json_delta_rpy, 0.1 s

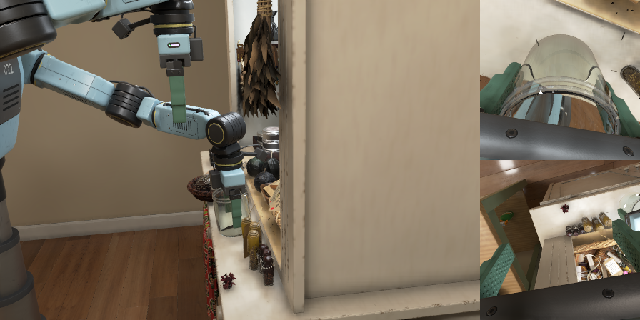R 445 -196 338, 0 0 -100, 0 100 0, 110. L 546 20 33, 3 2 -100, 11 -99 -1, 83. Camera 460 -959 485, 10 95 -31, 99 -12 -4

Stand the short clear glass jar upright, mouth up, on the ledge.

{"left": {"position": {"x": 0.2, "y": -0.1, "z": -2.7}, "rotation": {"roll": -0.2, "pitch": 1.3, "yaw": 0.0}, "grip": 0.67}}
